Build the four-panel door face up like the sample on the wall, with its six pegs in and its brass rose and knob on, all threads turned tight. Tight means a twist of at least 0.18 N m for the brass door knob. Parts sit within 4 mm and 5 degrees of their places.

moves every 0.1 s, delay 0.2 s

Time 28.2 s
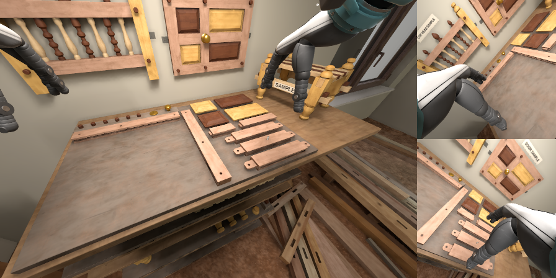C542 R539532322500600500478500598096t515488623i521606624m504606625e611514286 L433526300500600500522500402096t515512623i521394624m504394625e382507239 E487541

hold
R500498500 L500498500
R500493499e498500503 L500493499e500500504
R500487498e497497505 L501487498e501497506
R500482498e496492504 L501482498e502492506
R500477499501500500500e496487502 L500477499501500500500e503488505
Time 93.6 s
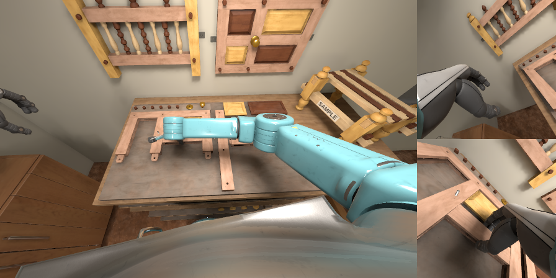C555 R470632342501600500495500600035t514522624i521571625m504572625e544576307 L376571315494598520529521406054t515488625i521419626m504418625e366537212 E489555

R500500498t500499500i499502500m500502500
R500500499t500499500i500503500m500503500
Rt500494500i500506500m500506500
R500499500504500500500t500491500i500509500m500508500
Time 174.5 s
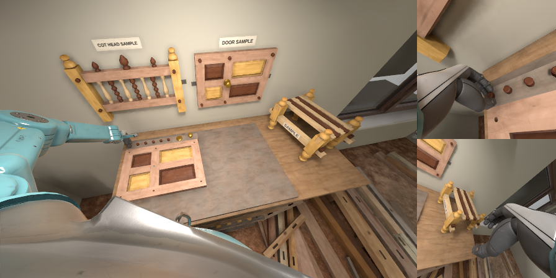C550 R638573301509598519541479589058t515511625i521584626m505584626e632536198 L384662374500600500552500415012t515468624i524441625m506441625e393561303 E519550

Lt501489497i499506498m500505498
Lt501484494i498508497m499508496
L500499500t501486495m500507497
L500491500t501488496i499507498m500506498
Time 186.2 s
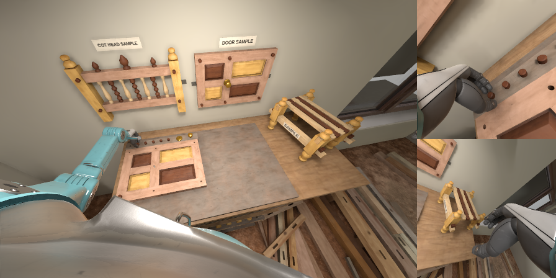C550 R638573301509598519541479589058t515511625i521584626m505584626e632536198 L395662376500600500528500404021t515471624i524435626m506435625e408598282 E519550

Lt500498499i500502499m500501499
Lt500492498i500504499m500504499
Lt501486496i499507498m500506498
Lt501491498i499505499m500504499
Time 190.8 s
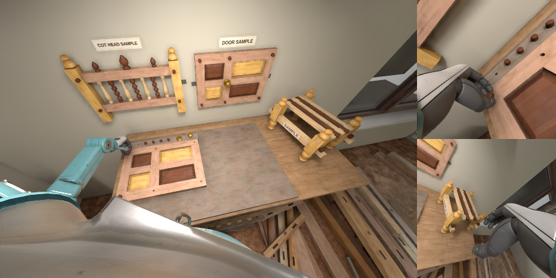C550 R638573301509598519541479589058t515511625i521584626m505584626e632536198 L387663362500600500520500402014t515468624i524439625m506438625e399597269 E519550

Lt501504501i500495501m500498501
hold
L500500500t500501500i501497500
L500496500
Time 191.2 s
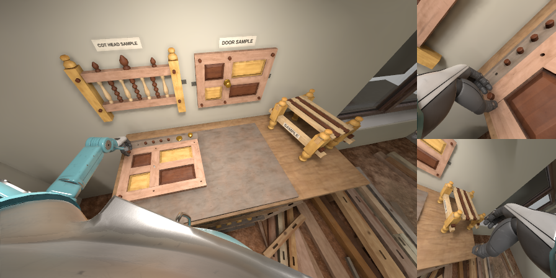C550 R638573301509598519541479589058t515511625i521584626m505584626e632536198 L387663362500600500520500402028t515475624i523433626m506433625e399597269 E519550

L500487500
L506480505500503500500t500499500i500501500
L518480515500508500500t500498500
L530485526500512500500
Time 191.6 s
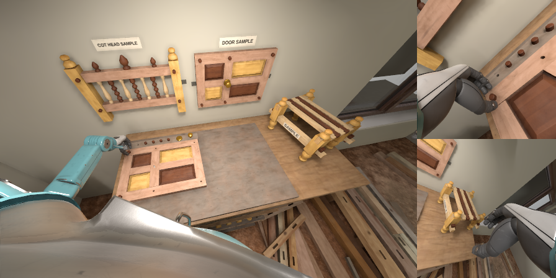C550 R638573301509598519541479589058t515511625i521584626m505584626e632536198 L388659362500600500520500402029t515476624i524431625m506433626e399597268 E519550

L538493533500515500500i500501500
L536502532500514500500
L526511522500510500500
L515517512501506500500
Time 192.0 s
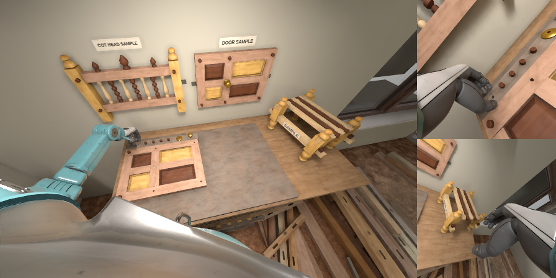C550 R638573301509598519541479589058t515511625i521584626m505584626e632536198 L401654373500600500502500400027t515474624i524432625m506433626e400595276 E519550

L506519504
L501515501
L500508500500500500500
hold
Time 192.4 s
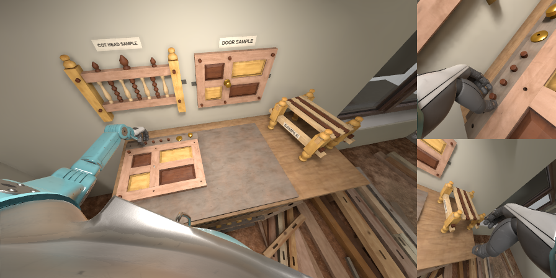C550 R638573301509598519541479589058t515511625i521584626m505584626e632536198 L406661378499600500494500400027t515474624i524433625m506433626e406595284 E519550

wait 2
Lt500495500i500505500m500505500
hold
Li500506500m500506500
Lt500496500i500505500m500505500
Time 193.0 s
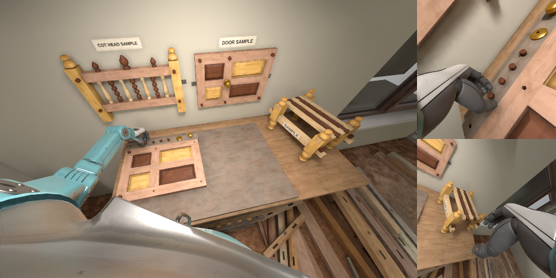C550 R638573301509598519541479589058t515511625i521584626m505584626e632536198 L406662378499600500494500400025t515473624i524433626m506433626e407596285 E519550

Lt500496500
Lt500498499i499502499m500502499
Lt500492498i499505499m500504498
Lt500489496i499506498m500506497
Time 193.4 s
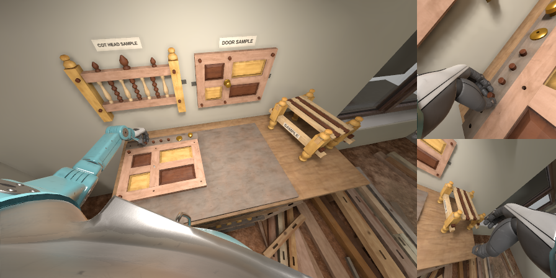C550 R638573301509598519541479589058t515511625i521584626m505584626e632536198 L406662378499600500494500400013t516468624i524440626m506440626e407596285 E519550

L500496500t501486496i499507498m500507497
L500487500i499507498
L501477497
L504469490500502500500t501490497i499505498m500506498
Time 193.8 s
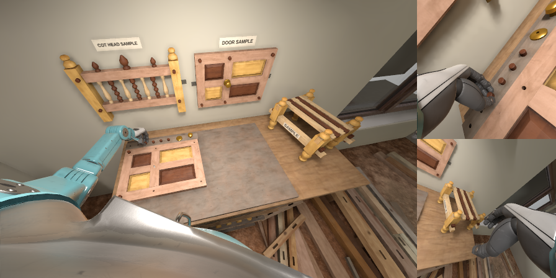C550 R638573301509598519541479589058t515511625i521584626m505584626e632536198 L406662378499600500494500400008t515465623i524442625m506442625e406596284 E519550

L508471477500504500500t500493498m500505499
L516484461500507500500t500494499i499503499m500504499
L521496449500509500500t500496499m500503499e485504454
L523501445499510499500t500497499i499502500e488503452
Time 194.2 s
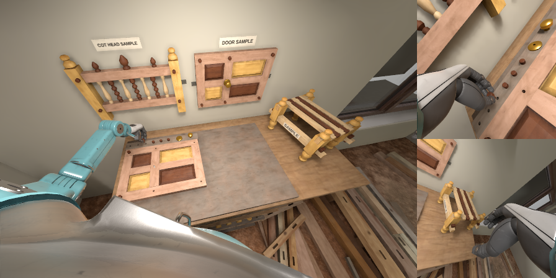C550 R638573301509598519541479589058t515511625i521584626m505584626e632536198 L408650373499600501491501400007t516464624i524443625m506442625e400595278 E519550

L523501445499510499500t499498499i499501500m500502499
L523501445499510500500t499499499m500501499
L523501444500510500500t499499500i500500499
L523501445500510499500t500499500
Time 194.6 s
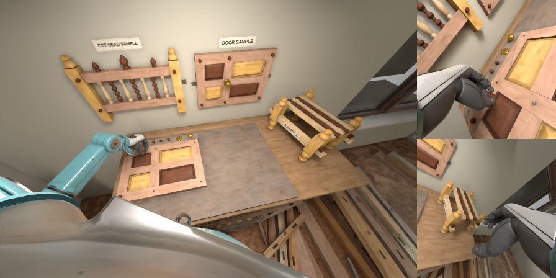C550 R638573301509598519541479589058t515511625i521584626m505584626e632536198 L417649351499600501478500402009t516466624i524442625m506442625e394595258 E519550

L523501445499510499500t500496499
L523501446499510500500t501493498i499502500m500503499
L522504449499510500500t501492498
L519509455499508499500i499504499m500504498
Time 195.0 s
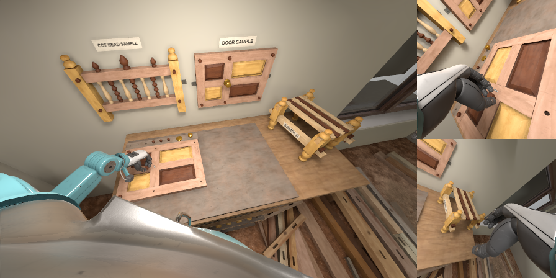C550 R638573301509598519541479589058t515511625i521584626m505584626e632536198 L427649328500600501464501407010t515467624i524442625m506442625e392592239 E519550

L513514468500506499500
L507518485t500495499i500503499m500503499
L502516496t500496498
L500509500t499496499i500501500
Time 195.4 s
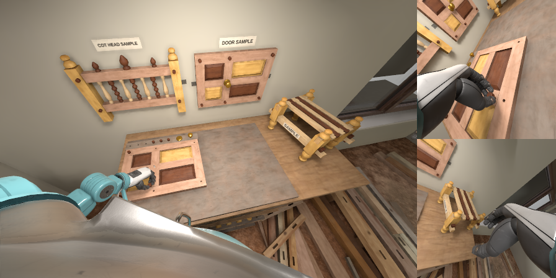C550 R638573301509598519541479589058t515511625i521584626m505584626e632536198 L435653309500600501453501412008t516465624i524442625m506442625e393588225 E519550

Lt499497499m500502499
Lm500503499
hold
L500501500t500497499m500502499
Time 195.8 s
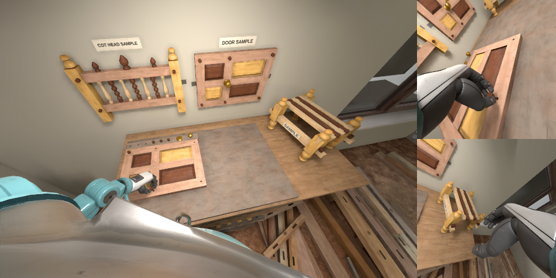C550 R638573301509598519541479589058t515511625i521584626m505584626e632536198 L436657308500600501452501412009t516466624i524442625m506442625e394589224 E519550

L501503500499500500500
L502505500t500498499i500500499
L501506500t500497499
L500505500t500496499i499501500
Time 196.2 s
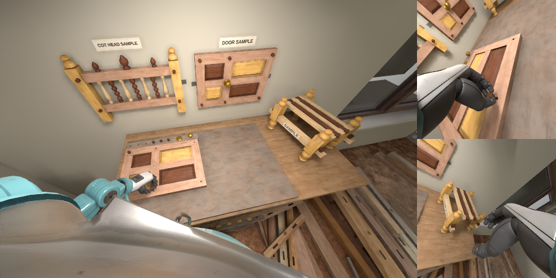C550 R638573301509598519541479589058t515511625i521584626m505584626e632536198 L436658308500600500452500412009t516466624i524442625m506442625e394589225 E519550

Lt500493498i499503499m500504498
L500501500
hold
Li500502500
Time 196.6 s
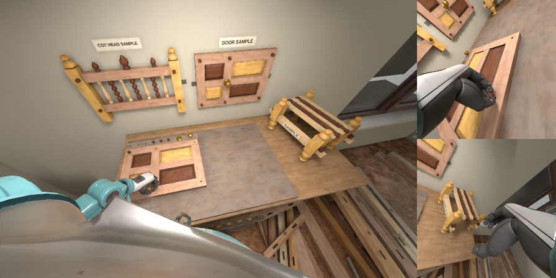C550 R638573301509598519541479589058t515511625i521584626m505584626e632536198 L436660308500600500452500412009t516466624i524442625m506442625e394590225 E519550

L500501500t500492498
L500504500i499503500
L500506500t500493498i499503499
L500507500t500494499
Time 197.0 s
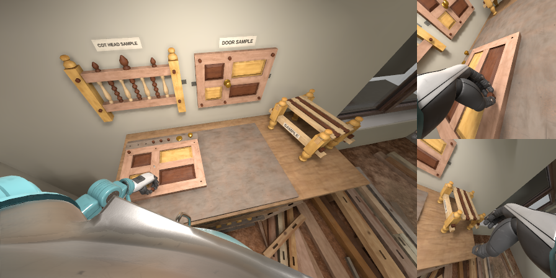C550 R638573301509598519541479589058t515511625i521584626m505584626e632536198 L436660308500600500452500412009t516465624i524442625m507442625e395590225 E519550

L500506500t500495499i500502499m499503499
Lt500496499
L500501500i500501500
Lt500496499m500502500
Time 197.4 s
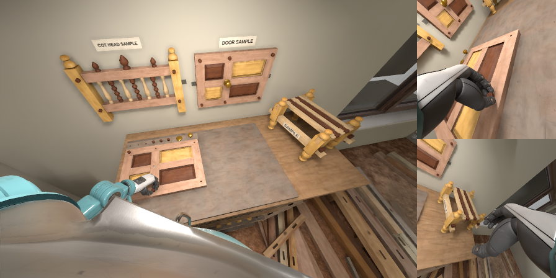C550 R638573301509598519541479589058t515511625i521584626m505584626e632536198 L436662308500600500452500412009t516466624i524442625m506442625e395591226 E519550

hold
Lt500498500m500501500
L500500500t500499500i500500499m500500499
Lt500501500i500499500m500499500
Lt500501500i500498500m500498500
Lt500502500i500497500m500498500
Lt500503500i500497500m500497500
Lt500508500i500492500m500493500
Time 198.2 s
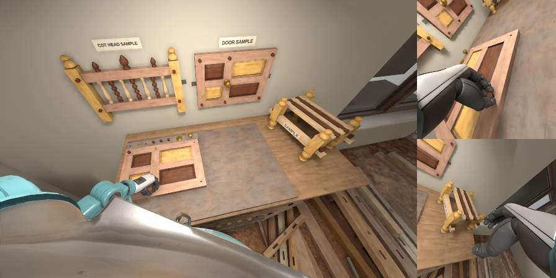C550 R638573301509598519541479589058t515511625i521584626m505584626e632536198 L436663308500600500452500412012t516467625i524441625m506441625e395591226 E519550

Lt500506500
hold
hold
hold
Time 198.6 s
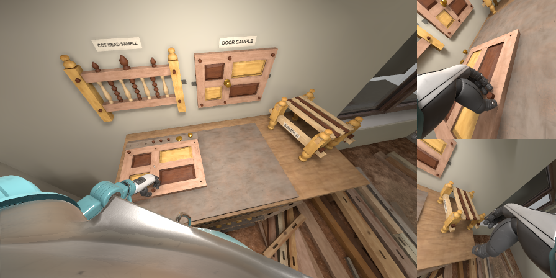C550 R638573301509598519541479589058t515511625i521584626m505584626e632536198 L436663308500600500452500412025t515474625i524434625m506434625e395591226 E519550

L500499500
L500494500
L500484501
L497479511500497500500
L492481531500492500500
L487488550500487500500
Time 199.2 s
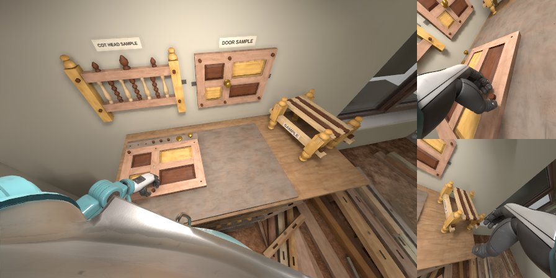C550 R638573301509598519541479589058t515511625i521584626m505584626e632536198 L436659308500600500452500412026t515474624i524433625m506433625e394590225 E519550

L484495561500483500500
L483498564500482500500
L484499564500482500500e522523549
L483499564500482501500e524519552
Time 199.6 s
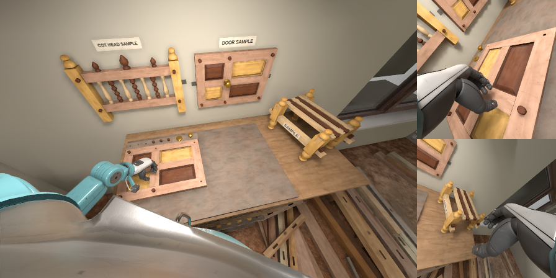C550 R638573301509598519541479589058t515511625i521584626m505584626e632536198 L431654326500600500468500405026t515474624i524433625m506433625e397597237 E519550

L484500564500482501500
L484500564500483500500
L483500563501483500500
L485503557501484501500
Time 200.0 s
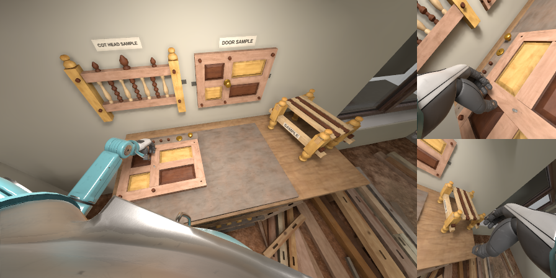C550 R638573301509598519541479589058t515511625i521584626m505584626e632536198 L424653354500600499495499400026t515474624i524433625m506433625e407604260 E519550

L489510543501488501500
L494517527501493501500
L497521512501497501500
L499518502
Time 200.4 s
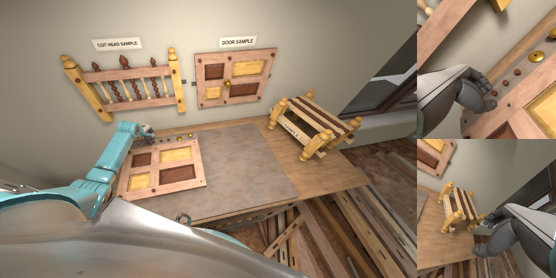C550 R638573301509598519541479589058t515511625i521584626m505584626e632536198 L418655377501600499517499401026t515474624i524433625m506433625e416603281 E519550

L500510499500500500500
hold
hold
hold
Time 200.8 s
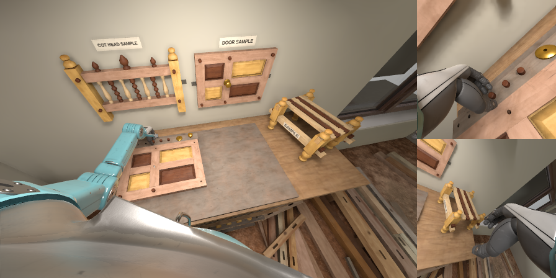C550 R638573301509598519541479589058t515511625i521584626m505584626e632536198 L417662380501600499520499402026t515474624i524433625m506433625e419602285 E519550

L501501500501500501500
L502501500
hold
hold
hold
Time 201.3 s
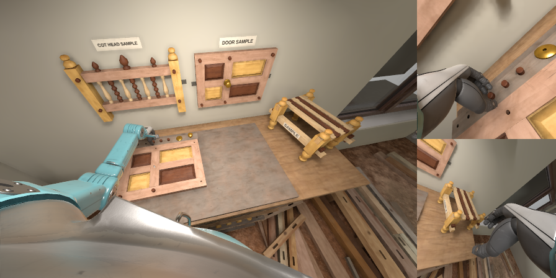C550 R638573301509598519541479589058t515511625i521584626m505584626e632536198 L417662380500600500520500402026t515474624i524433625m506433625e420602285 E519550

Lt500494500i500505500m501504500
hold
Lt500494500m500504500
Lt500495500i500505500m500505500
Lt500498499i499501500m500501500
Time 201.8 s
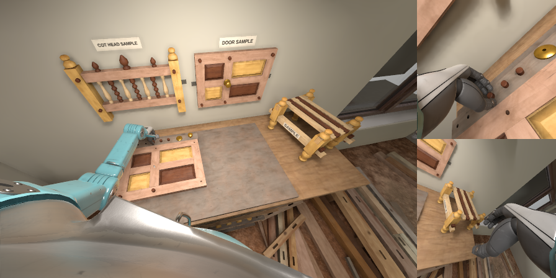C550 R638573301509598519541479589058t515511625i521584626m505584626e632536198 L417662380500600500520500402018t515469625i524437625m507437625e420602285 E519550

Lt500492498i499504499m500504499
Lt500499500i500501500m500501500
Lt500493498i500504499m500504499
Lt501488496i499507498m499506497
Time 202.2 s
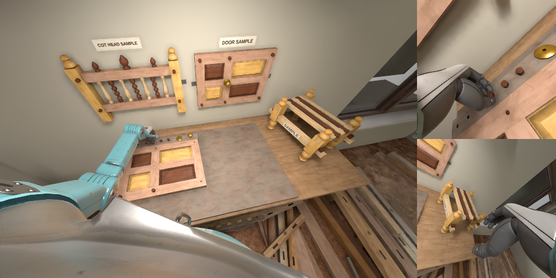C550 R638573301509598519541479589058t515511625i521584626m505584626e632536198 L417662380500600500520500402011t516465624i524439625m507440625e420602285 E519550

Lt501484494i498508497m499507496
L500496500t501487496m499506497
L500487499i499506498m500506498
L501476496500502500500
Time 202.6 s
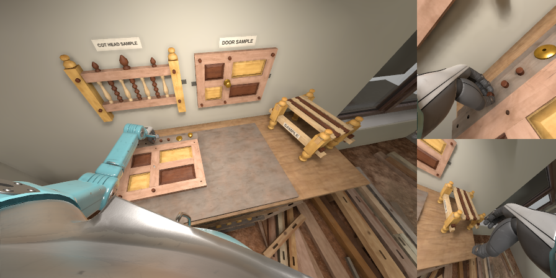C550 R638573301509598519541479589058t515511625i521584626m505584626e632536198 L417662380500600500520500402007t515463623i524441625m506441624e420602285 E519550

L505468490500506500500
L510475481500513500500
L515494472500519500500t501491497i499505499m500506498
L514510475500517500500t501492497m500505498
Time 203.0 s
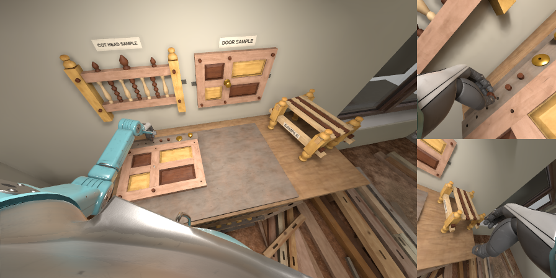C550 R638573301509598519541479589058t515511625i521584626m505584626e632536198 L420650376500600501510501401007t515463624i524441625m506440625e414602280 E519550

L507518487500509500500t501493498i499504499
L502516497t501494498m500504498
L500509500t501495499i499503499
Lm500503499
